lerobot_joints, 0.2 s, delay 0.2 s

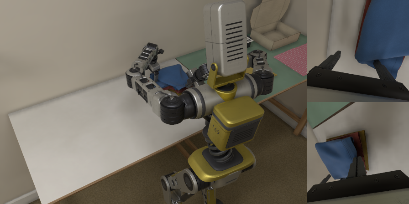R joints 73 43 -93 124 -140 78 -11, 437 -112 52, 53 8 -85, -84 -12 -53, 2. L joints 81 9 -86 53 77 -74 -37, 606 46 58, 20 -10 -97, -97 -15 -19, 99. Torso joints 392. Base. Camera -638 659 1100, 66 -34 -67, -43 -90 4
{"right_j1.pos": 73.5, "right_j2.pos": 42.9, "right_j3.pos": -93.0, "right_j4.pos": 124.5, "right_j5.pos": -139.8, "right_j6.pos": 77.7, "right_j7.pos": -10.8, "right_grip.pos": 2, "left_j1.pos": 81.1, "left_j2.pos": 9.3, "left_j3.pos": -86.0, "left_j4.pos": 53.1, "left_j5.pos": 77.4, "left_j6.pos": -74.4, "left_j7.pos": -37.4, "left_grip.pos": 90, "t1.pos": 391.5, "forward.pos": 0.0, "left.pos": 0.0, "turn_left.pos": 0.0}

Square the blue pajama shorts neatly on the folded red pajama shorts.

{"right_j1.pos": 73.3, "right_j2.pos": 42.8, "right_j3.pos": -93.2, "right_j4.pos": 125.7, "right_j5.pos": -140.2, "right_j6.pos": 79.2, "right_j7.pos": -9.6, "right_grip.pos": 0, "left_j1.pos": 80.7, "left_j2.pos": 9.5, "left_j3.pos": -86.4, "left_j4.pos": 53.5, "left_j5.pos": 76.9, "left_j6.pos": -73.7, "left_j7.pos": -37.0, "left_grip.pos": 91, "t1.pos": 391.3, "forward.pos": 0.1, "left.pos": 0.0, "turn_left.pos": 0.0}
